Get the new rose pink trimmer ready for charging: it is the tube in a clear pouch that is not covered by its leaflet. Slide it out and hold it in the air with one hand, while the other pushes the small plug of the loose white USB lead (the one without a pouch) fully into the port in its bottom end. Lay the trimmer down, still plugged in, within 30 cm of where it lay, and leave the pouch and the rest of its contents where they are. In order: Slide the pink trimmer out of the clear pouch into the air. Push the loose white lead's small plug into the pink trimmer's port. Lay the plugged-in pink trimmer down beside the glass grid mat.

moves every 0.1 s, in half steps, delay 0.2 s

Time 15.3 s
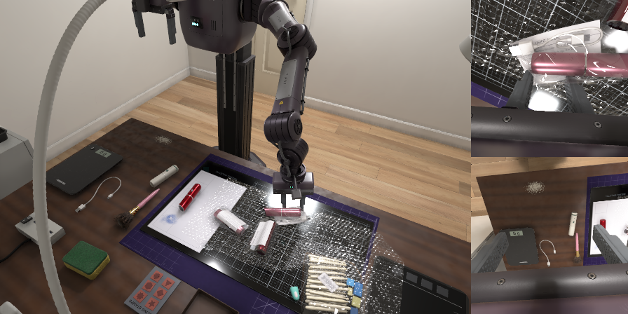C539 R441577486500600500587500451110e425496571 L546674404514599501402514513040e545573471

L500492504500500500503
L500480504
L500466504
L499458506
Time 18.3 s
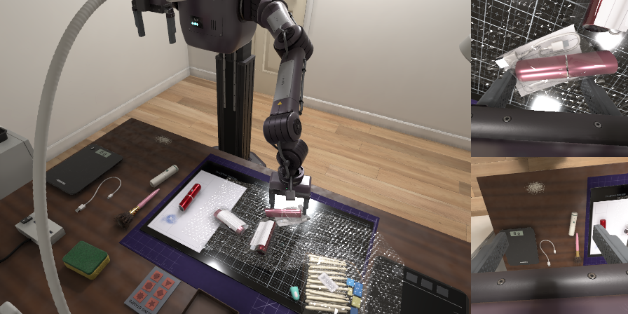C539 R441577486500600500587500451110e425496570 L542674403508600500403507524084e543575471

hold
L492512512500494496490
L486516515501490494490
L487518513501494494490
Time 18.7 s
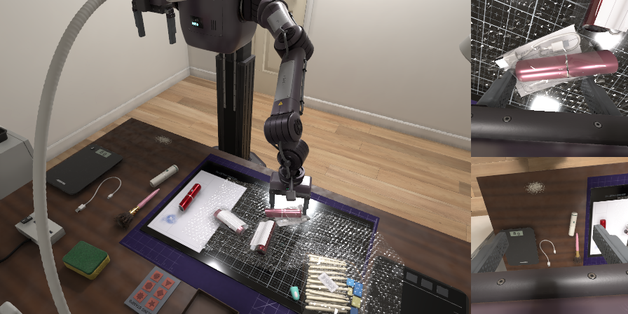C539 R441577486500600500587500451110e425497570 L542674403507600500403507523084e543575471

hold
L503518508501500494490
L505518507501500494490
hold
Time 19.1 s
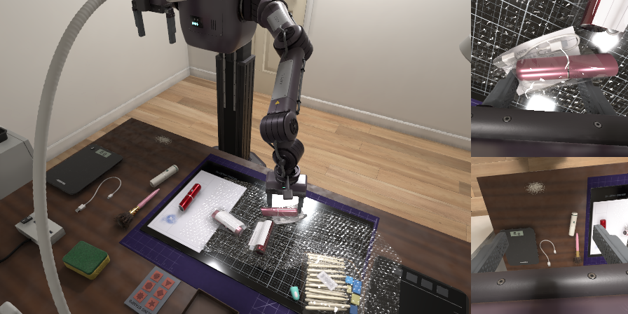C539 R441577486500600500587500451110e425497570 L539674404507600501402507519071e542575471

L504518506501500494493
hold
L505516507501500494500
hold
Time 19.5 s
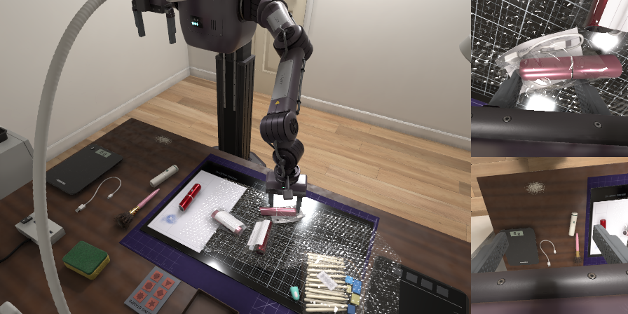C539 R441577486500600500587500451110e425497570 L539675404507600501402507519063e542575471

hold
hold
L499500502500500500500
L499500502500500500503
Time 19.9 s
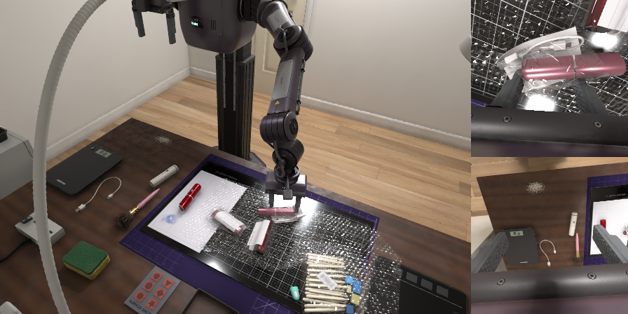C539 R441577486500600500587500451110e425497570 L539675404507600501402506519062e543575471

hold
hold
L502500505
hold
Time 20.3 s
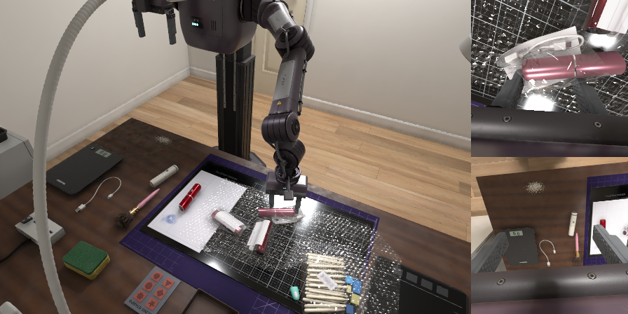C539 R441577486500600500587500451110e425497570 L539675403506600501402505519065e543574471

hold
hold
hold
L500492504
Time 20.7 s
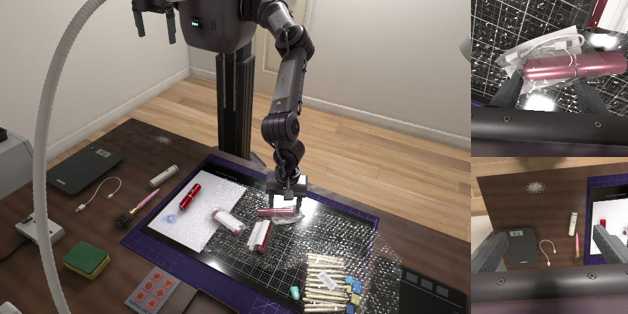C539 R441577486500600500587500451110e425496571 L539674403506600501402506519065e543574471

L499482506
L500468504
L500460504
L500464504
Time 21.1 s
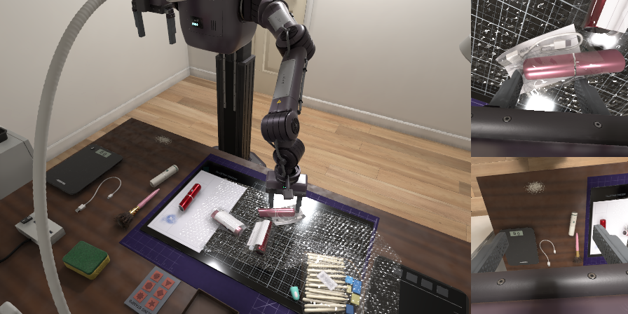C539 R441577486500600500587500451110e425496571 L539672403507600501402506519065e545572471

L499474506
L499486506
hold
hold
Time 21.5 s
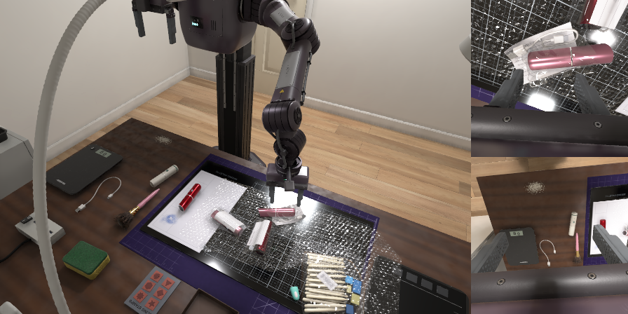C539 R441577486500600500587500451110e425496571 L539666403507600501402506519065e547569472

hold
L500502504499504497505
L501508503500510496500
L501516503502508501500
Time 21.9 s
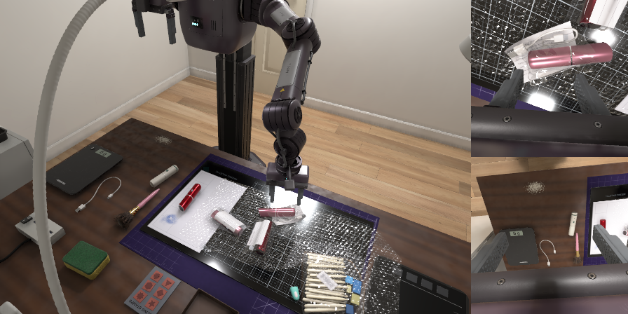C539 R441577486500600500587500451110e425496571 L539666403507600501402507520065e547569472

L498520504502504505500
L500524504501502507500
L500522504501500507500
L500518504498500499500
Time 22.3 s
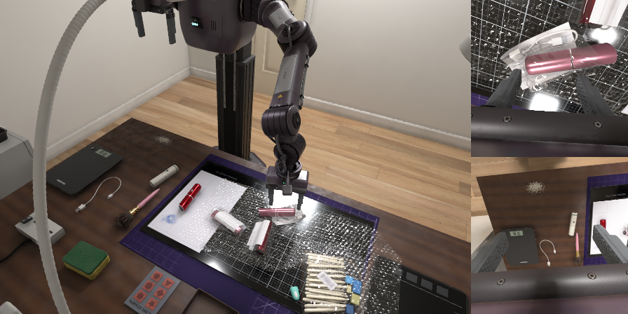C539 R441577486500600500587500451110e425496571 L539671403505600502403504524070e544572471

L498512504497500492500
R498500504 L497510505498500490500
L500506504497500492500
L502506505498500495500
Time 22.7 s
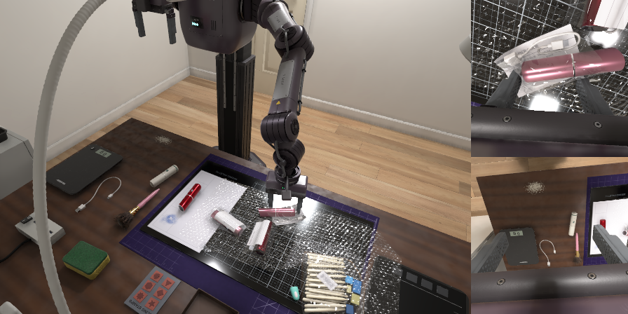C539 R441577486500600500587500451110e425496571 L539674403508600501403508524070e542574471

hold
hold
hold
L499506506499500497490
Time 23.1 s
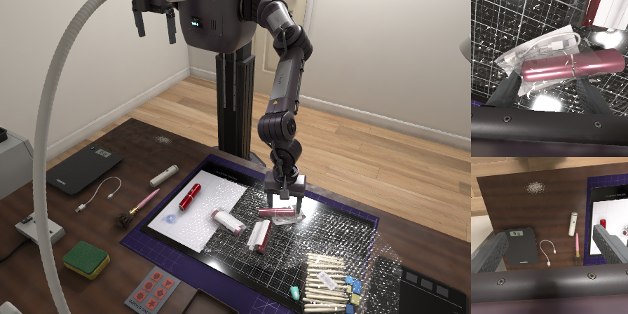C539 R441577486500600500587500451110e425497570 L539674403509600500403509524070e542574471

L496508507
L495508506
hold
hold
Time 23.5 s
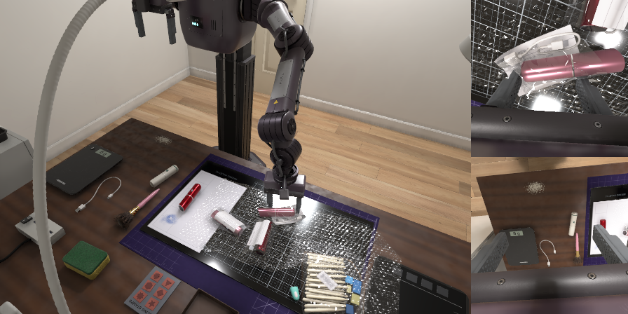C539 R441577486500600500587500451110e425497570 L539674403509600500403509524070e543574471

hold
hold
hold
hold
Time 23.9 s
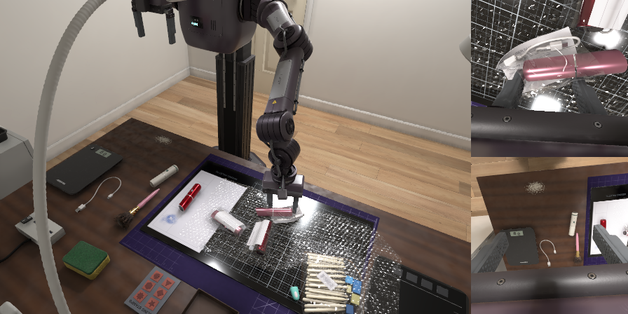C539 R441577486500600500587500451110e425497570 L538674403509600500403509524061e542574471

hold
L504506506
L502508505500500496490
L499508506
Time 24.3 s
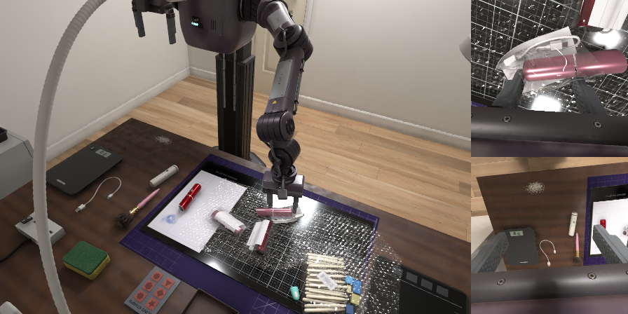C539 R441577486500600500587500451110e425497570 L538674403509600500403509524061e542574471

L496508507
hold
hold
L504508506500500496497
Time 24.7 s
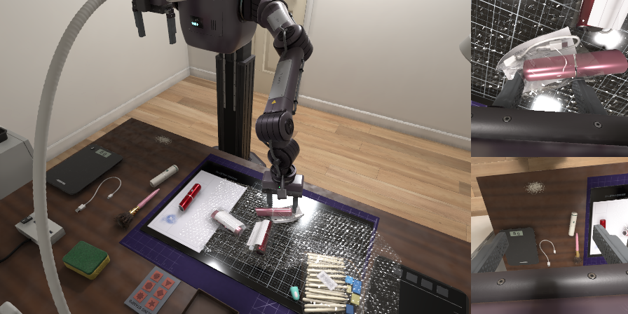C539 R441577486500600500587500451110e425497570 L537674403509600500403509524052e542574471

hold
L504508506501500498500
hold
hold
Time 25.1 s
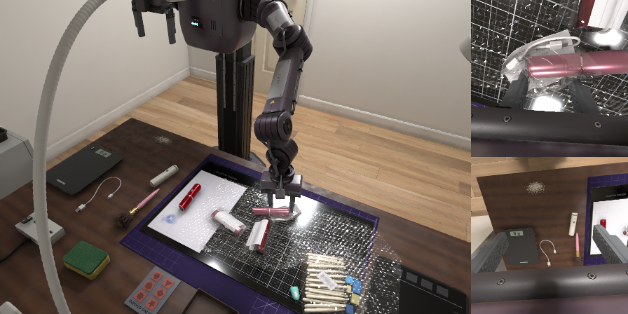C539 R441577486500600500587500451110e425497570 L537674403509600500403509524049e542574471

hold
hold
hold
L510506503500500496524
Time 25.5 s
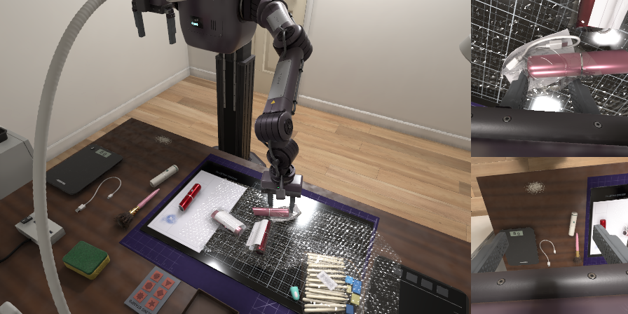C539 R441577486500600500587500451110e425497570 L537674403509600500403509524049e542574471

L516504504
L519502503
L517500502
L512496504
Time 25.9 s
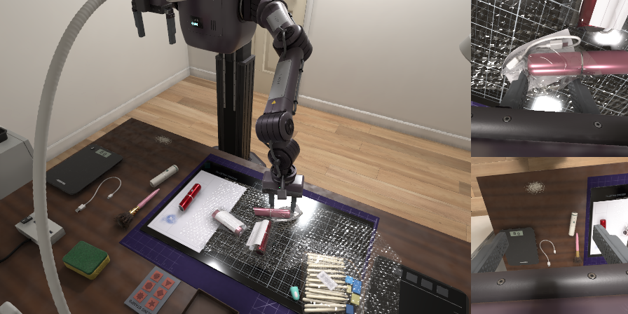C539 R441577486500600500587500451110e425497570 L538674403510600500403509524049e542574471

L504492506
L499480506
L500464504
L500458504
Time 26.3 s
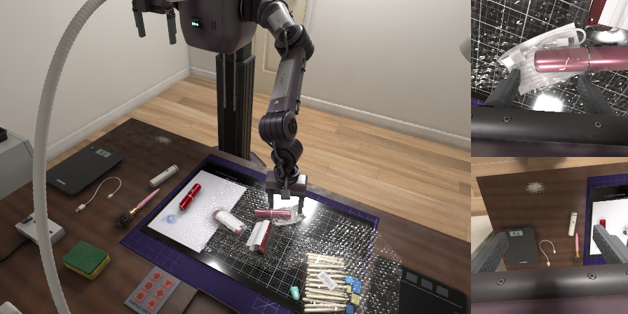C539 R441577486500600500587500451110e425497570 L540673403511599500404510524073e543574471

L501460507
L502474505
L500490504
hold
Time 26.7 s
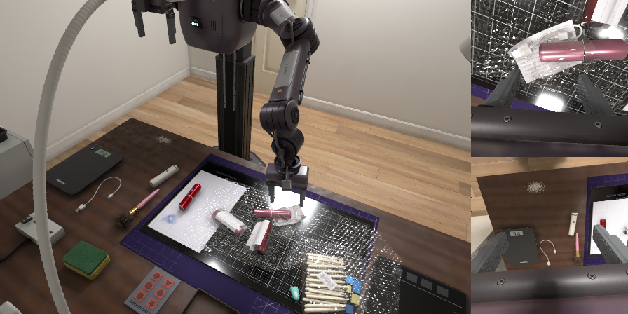C539 R441577486500600500587500451110e425496571 L540665403511599500404511524073e546568472

hold
hold
hold
hold
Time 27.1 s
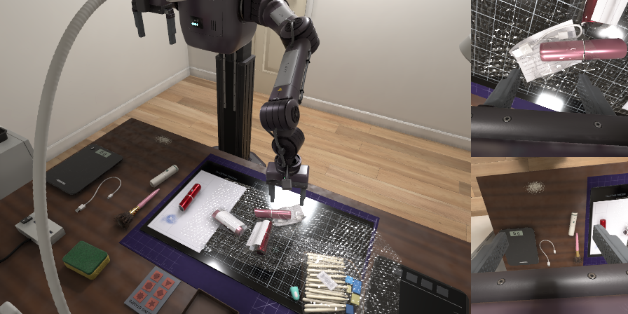C539 R441577486500600500587500451110e425496571 L540665403511599500404511524073e546569471

hold
hold
hold
L494496504499510497460
